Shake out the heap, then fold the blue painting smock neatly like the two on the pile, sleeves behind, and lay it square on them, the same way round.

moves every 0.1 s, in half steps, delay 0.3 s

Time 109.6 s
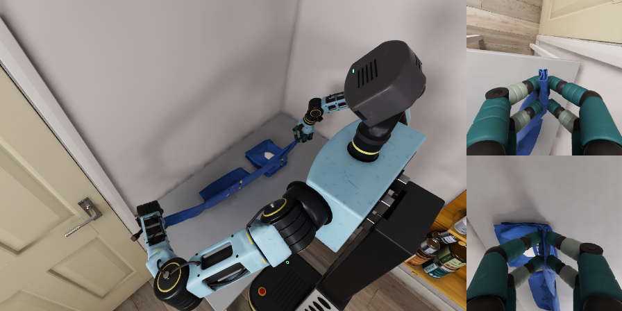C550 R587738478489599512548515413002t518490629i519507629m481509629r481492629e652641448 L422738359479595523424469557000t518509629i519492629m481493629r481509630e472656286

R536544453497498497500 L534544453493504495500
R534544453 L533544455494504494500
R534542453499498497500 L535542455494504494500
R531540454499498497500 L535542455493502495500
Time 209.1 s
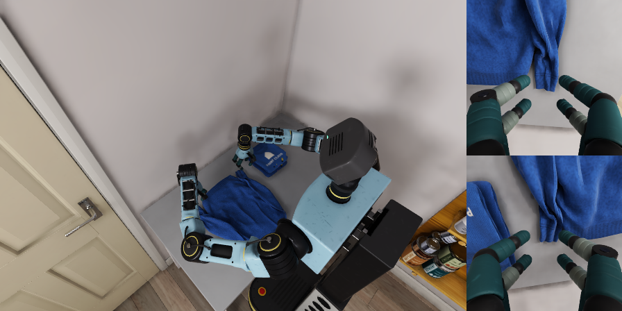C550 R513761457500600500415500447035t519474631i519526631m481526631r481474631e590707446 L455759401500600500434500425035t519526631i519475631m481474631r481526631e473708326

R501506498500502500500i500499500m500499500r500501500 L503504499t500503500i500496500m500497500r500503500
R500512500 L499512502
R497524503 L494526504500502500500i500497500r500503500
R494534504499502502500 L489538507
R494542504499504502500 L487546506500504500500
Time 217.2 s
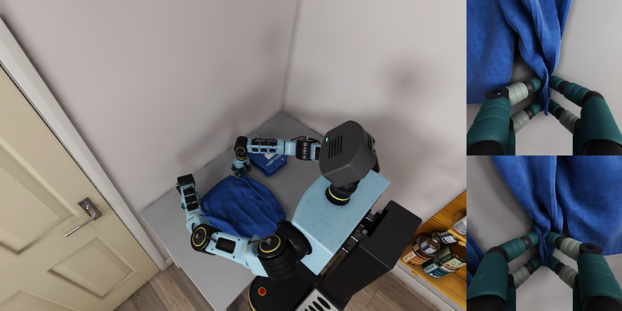C550 R510783459500600500412500452000t519490629i519506628m481508629r481491629e583714439 L449783405500600500430500428002t518511629i519493628m481491629r481509629e479714336

R517450493500508500500 L518448485500492500500
R520444492500508500500 L521442482500490500500
R525438490500510500500 L525436479500488500500
R527434489500510500500 L528436476498488499500
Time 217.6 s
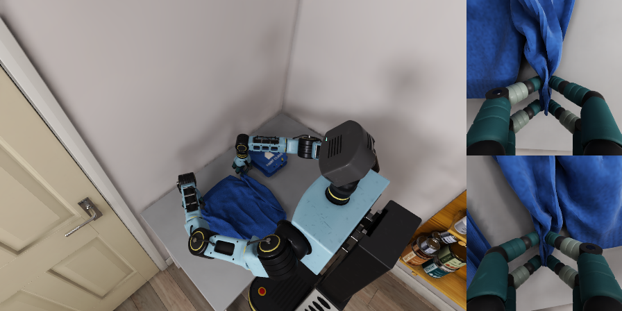C550 R511778458500600500411500455000t519490629i519506628m481508629r481491629e585714441 L451778404500600500433500426002t518511629i519493628m481491629r481509629e477714332

R532434488500510500500 L529434472498488499500
R533436486498512499500 L530434470498486499500
R536436483498516499500 L530434468501480498500
R539434480499522497500 L532434465501474498500
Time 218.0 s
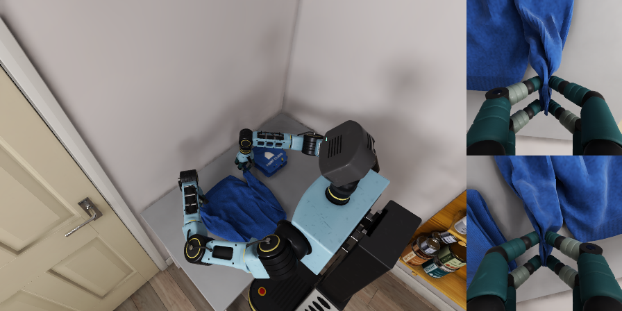C550 R515767457499600501408499460000t518490629i519506628m481508629r481491629e591713444 L455768400499600500438500422002t518511629i519493628m481491629r481509629e474713326

R545432476499528497500 L535434457499468497500
R551430471499532497500e537482522 L535432449498462499500e484482460
R557428465498534499500e543468528 L535430443498460499500e477466451
R562428463500534500500e547454534 L535428438498460499500e473450446
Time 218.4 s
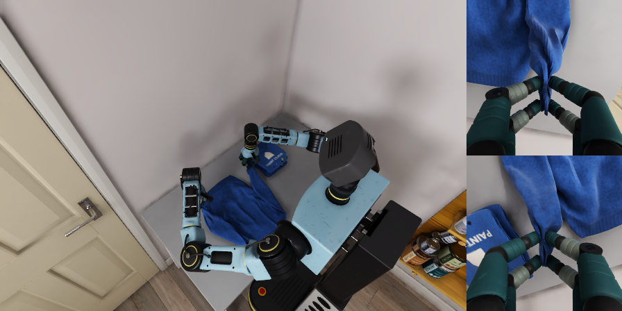C550 R521756454499600500405499469000t518490629i519506628m481508629r481491629e596712447 L460756395499600501448501415002t518511629i519493628m481491629r481509629e472712320

R565432460498534499500e550448533 L536430434499460497500e474444442
R567434462499534497500e551442531 L535434432499460497500e477440439
R566442464497534497500e550440526 L531442430499460497500e482444438
R565448468497534497500e549442522 L526450433499460497500e489454441
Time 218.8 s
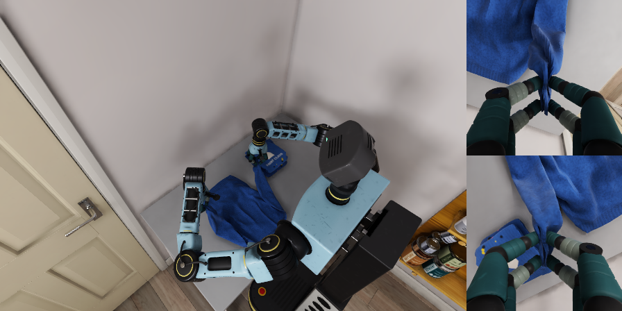C550 R530744449499600501401499488000t518490629i519506628m481507629r481491629e604707452 L465745386499600501468500405001t518511629i519493628m481491629r481509629e469708312

R561460473496534499500e546456514 L520460437499460497500
R558470480498534499500 L515470442499460497500
R554484492498532499500 L507484445499462497500
R553496500498530499500 L497496448499464497500
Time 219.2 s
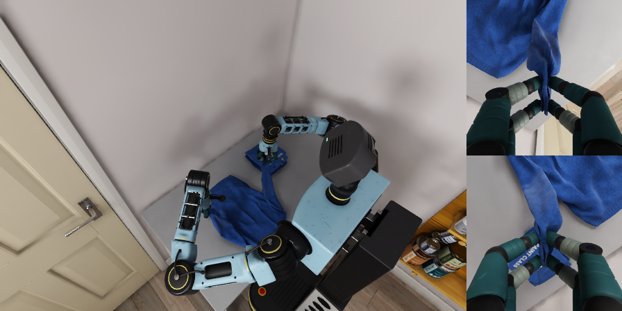C550 R541735443499600501400499508000t518490629i519506628m481507629r481491629e613698456 L470735374499600501490501400001t518511629i519493628m481491629r481509629e466698301

R556506510499528497500r500527484 L490508445499466497500
R562514516499528497500 L481514440500468500500
R566520524498526499500 L475520434500468500500
R571526528500526500500 L469524432500470500500
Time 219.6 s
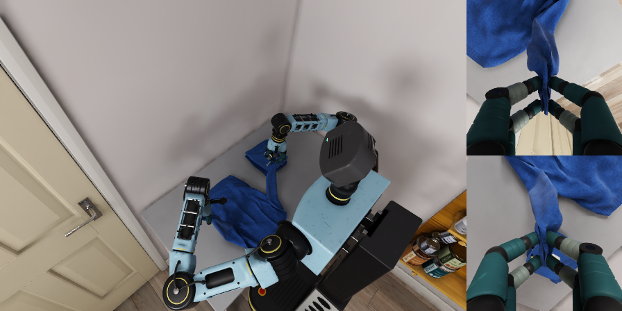C550 R550732441499600500403499526000t518490629i519506628m481507628r481491629e622694457 L471733365500600501512501401001t518511629i519493628m481491629r481508629e466695292

R573530533500526500500 L466530430500470500500
R572534536501526498500 L463534431500470500500
R569536540501526498500 L460536433500468500500
R564538540501526498500 L459538436500468500500
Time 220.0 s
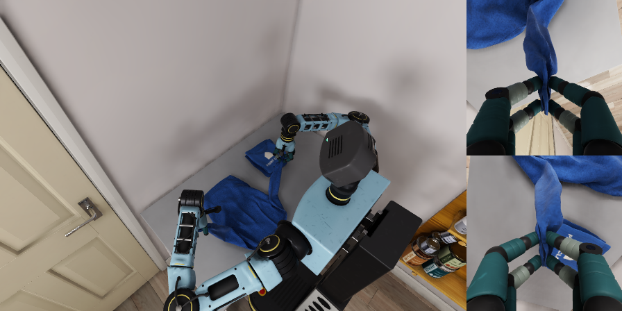C550 R561736445499600500408499540000t518490629i519506628m481508629r481492629e634693455 L466737355500600501530501405001t518511629i519493628m481491629r481508629e470690280

R559538538500526500500 L461538443500468500500
R553538536500526500500 L463538449500470500500
R545538533500522500500 L467538456499476502500i500525485
R538540531500516500500 L467538463499482502500
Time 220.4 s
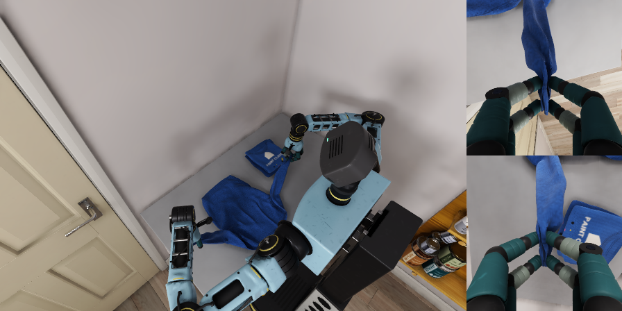C550 R572742452500600500416500554000t518490629i519506628m481508629r481492629e647689451 L459743344500600501547501412001t518511629i519493628m481491629r481508629e475682269

R534540529500510500500 L469540468499488502500
R530542528500508500500 L470542470500490500500
R530544528500508500500 L474544472500492500500m500526484
R529548525500508500500 L473546473500490500500
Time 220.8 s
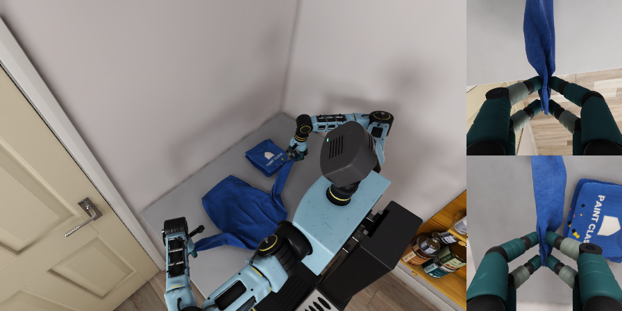C550 R579749458500600500423500563000t518490629i519506628m481508629r481492629e654686447 L453750337500600501559501419001t518511629i519493628m481491629r481508629e477678266

R527550525502508501500 L475550474499490502500
R524552523502508501500 L476552477499490502500
R522552523 L478552479500492500500
R519552519500506500500 L478550484500492500500
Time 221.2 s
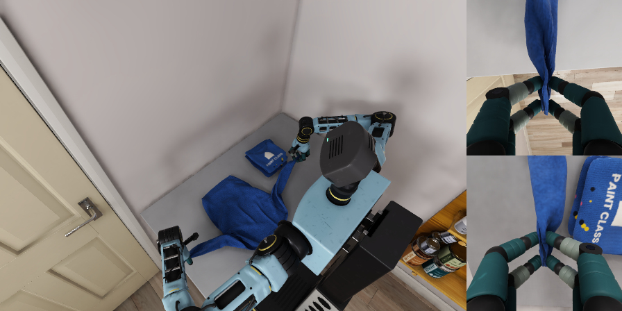C550 R584757463500600499426501567000t518490629i519506628m481508629r481492629e656685446 L448757332500600501563500422001t518511629i519493628m481492629r481508629e478678265

R515546516500506500500 L481546487
R512540513500506500500 L487542489499494502500
R509534510 L490534492501494503500
R508528507502504501500 L494526494
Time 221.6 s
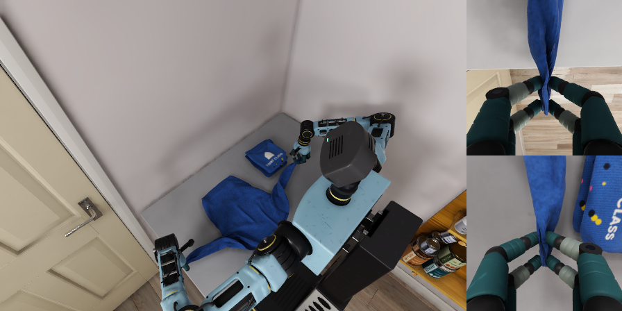C550 R587766466500600499428500570000t518490629i519506628m481508629r481492629e657686445 L444766329500600500567500425001t518511629i519493628m481492629r481508629e477681266

R504520506 L496520494
R503512503 L499512497500498500500
L499506497
hold
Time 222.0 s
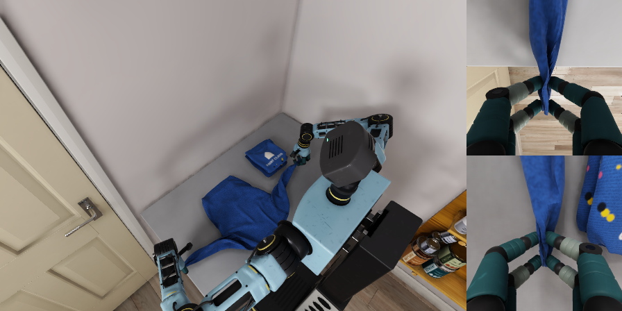C550 R589772468500600500430500571000t518490629i519506628m481508629r481492629e656688446 L442772328500600500569501427001t518511629i519493628m481492629r481508629e476683267

hold
hold
hold
hold
hold
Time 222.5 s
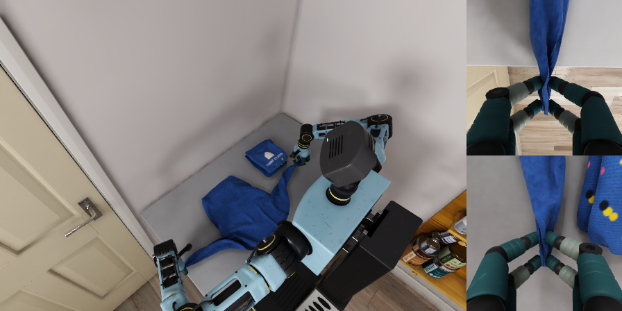C550 R589773469500600500430500572000t518490629i519506628m481508629r481492629e656688446 L442774328500600500569500428001t518511629i519493628m481492629r481508629e476684268

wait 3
R501496498
R499492497500498500500
R496482494500496500500
R493474491500492500500r500527483
R490464486500488500500
R485456484500484500500
R480446478500482500500
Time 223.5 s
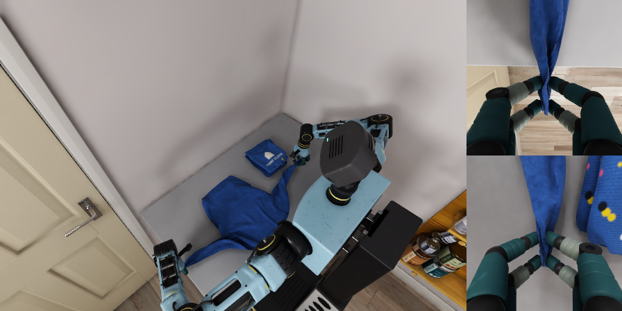C550 R588772468500600500430500571000t518490629i519506628m481508629r481492629e656688446 L442774328500600500569500428001t518511629i519493628m481492629r481508629e476684268

R475438476500478500500
R470432472500476500500
R467430469498472499500
R463430466498472499500
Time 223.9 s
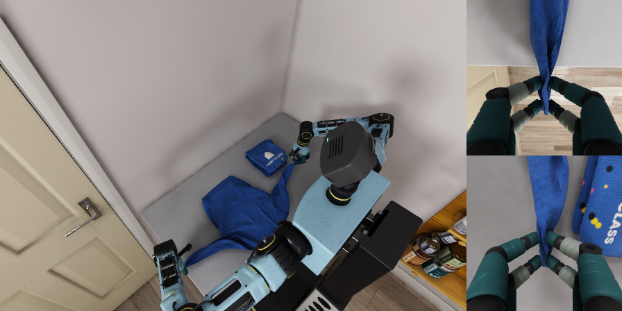C550 R586765466500600500424500565000t518490629i519506628m481508629r481492629e656687446 L442774328500600500569500428001t518511629i519493628m481492629r481508629e476684268

R462434463498472499500
R462438463500472500500
R460442462500472500500
R458448462500472500500
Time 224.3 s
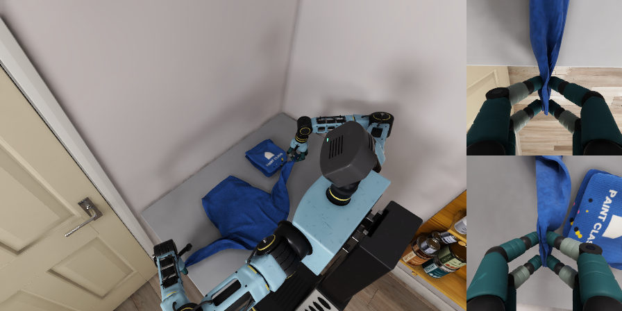C550 R580754461500600500415500553000t518490629i519506628m481508629r481492629e655686447 L442774328500600500569500428001t518511629i519493628m481492629r481508629e476684268

R457452461500470500500
R455458460499466502500
R454462458497464503500
R452464457496460505500
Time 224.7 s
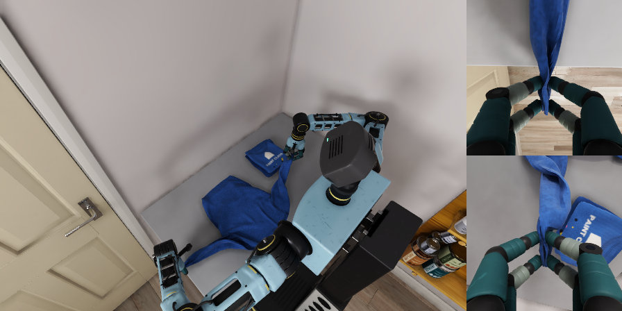C550 R573743455500600500408500538000t518490629i519506628m481508629r481492629e650688450 L442774328500600500569500428001t518511629i519493628m481492629r481508629e476684268

R450466456497458508500
R446466455497456508500e443508518
R445468453497458508500
R441470451497458508500
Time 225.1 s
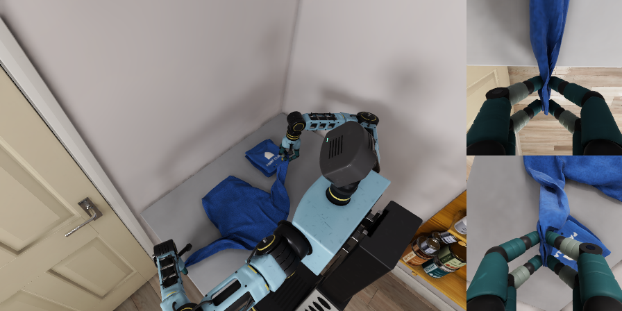C550 R565737448499600499402499518000t518490629i519506628m481508629r481492629e641692453 L442774328500600500569500428001t518511629i519493628m481492629r481508629e476684268

R441472451497456508500
R439476451495456509500
R440478449495456509500
R438484448497458509500m500474484
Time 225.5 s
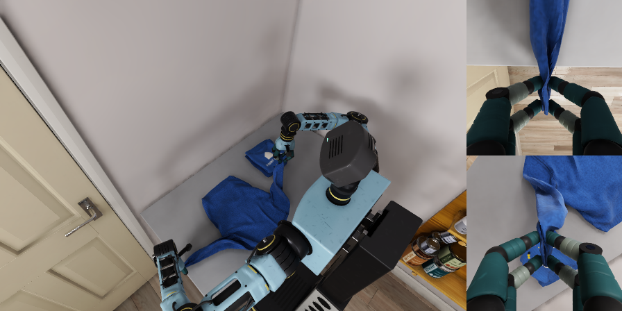C550 R555731440495600497400495493000t519490629i519506628m481508629r481492629e631693456 L442774328500600500569500428001t518511629i519493628m481492629r481508629e476684268

R438488448497458509500
R438492448499458510500
R438496448499458510500
R438498448500458513500
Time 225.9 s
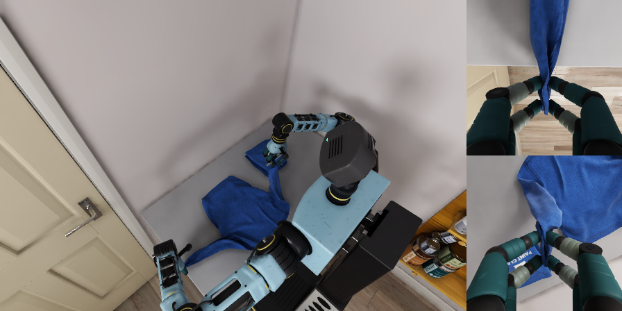C550 R544728432492599493406490468000t519490629i519506628m481508629r481492629e619695457 L442774328500600500569500428001t518511629i519493628m481492629r481508629e476684268

R437500445499458515500
R436502443499460515500
R434502442499460515500
R433502444501460515500
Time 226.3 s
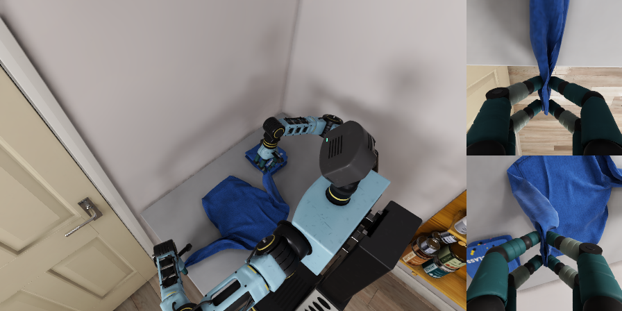C550 R533727423489599490417485447000t519490629i519506628m481508629r481492629e606697456 L442774328500600500569500428001t518511629i519493628m481492629r481508629e476684268

R432504442501460515500
R433504444501460515500
R435506445499460515500
R439506446498460516500
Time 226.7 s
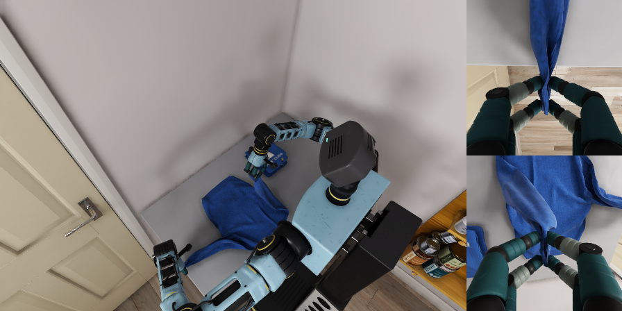C550 R521727414485598486433480428000t519490629i519506628m481508629r481492629e595698453 L442774327500600500569500428001t518511629i519493628m481492629r481508629e476684268

R440506449500460517500
R444508450501462515500
R447508453501464515500
R450514455501468515500
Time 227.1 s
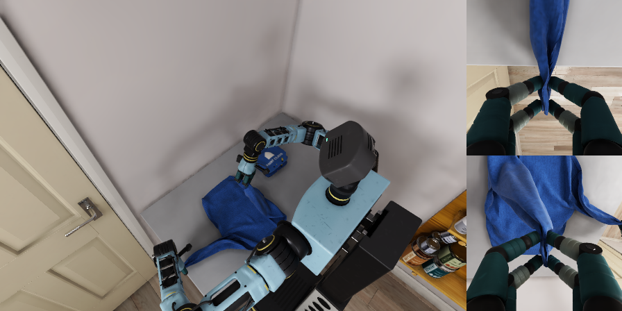C550 R509728404481597482454475415000t519490629i519506628m481508629r481492629e584699448 L442774327500600500569500428001t518511629i519493628m481492629r481508629e476684268

R450520456501472515500
R452526457501474515500
R452532457503474516500
R454538458503474516500
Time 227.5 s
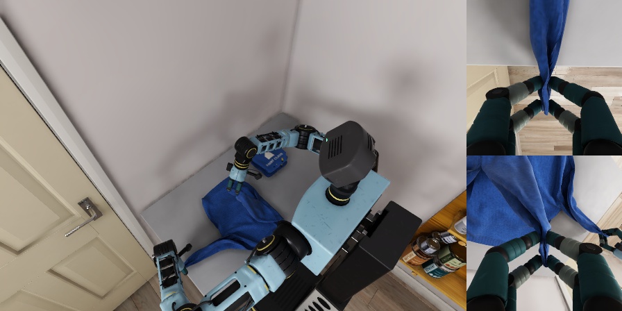C550 R499730396478595478475473407000t519490629i519506628m481508629r481492629e577699443 L442774327500600500569500428001t518511629i519493628m481492629r481508629e476684268

R455540458503474516500e473508469
R458544462503474516500
R462546465503474516500
R465548468501474515500
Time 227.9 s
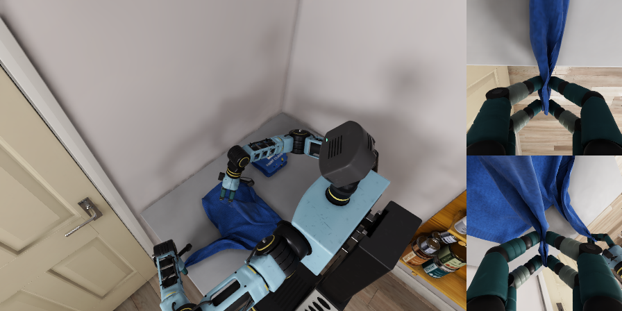C550 R490735388474594476492473404000t519490629i519506628m481508629r481492629e571700437 L442774328500600500569500428001t518511629i519493628m481492629r481508629e476684268

R468546471502474513500
R473544475502476513500
R476542479502478513500
R480540480502484511500
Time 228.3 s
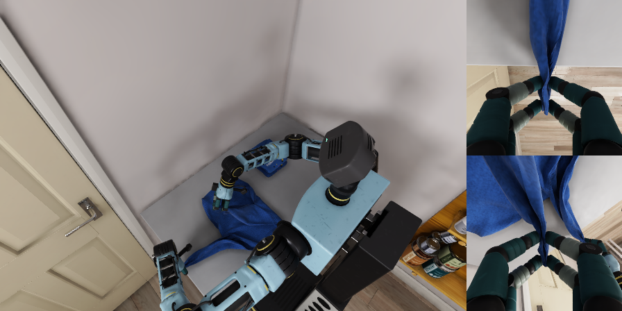C550 R483743382471592473510474404000t519490629i519506628m481508629r481492629e567702432 L442774327500600500569500428001t518511629i519493628m481492629r481508629e476684268

R481540482501490509500i500475484
R483538483502492507500
R485538484501494504500
R486538485501494504500
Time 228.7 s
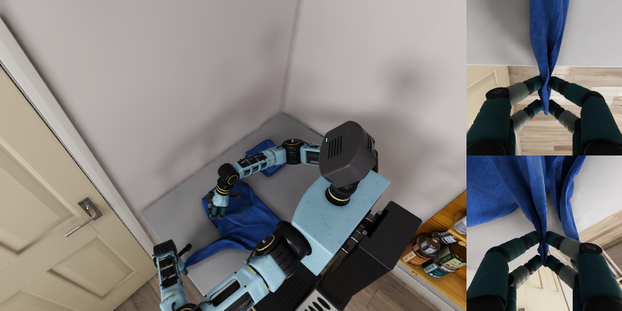C550 R478750378469590470524476406000t519490629i519506628m481508629r481492629e565705427 L442774328500600500569500428001t518511629i519493628m481492629r481508629e476684268

R488538487501494504500
R490536488502494505500
R493532491502494505500
R494528494501494504500
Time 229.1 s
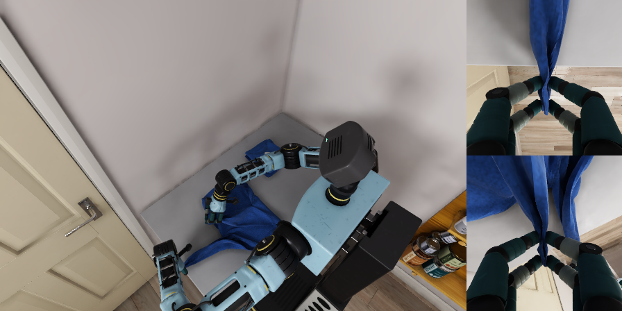C550 R475757375468589469529478407000t519490629i519506628m481508629r481492629e563707423 L442774327500600500569500428001t518511629i519493628m481492629r481508629e476684268

R497526497501494504500
R499520497
R501516498
R503510499501498503500
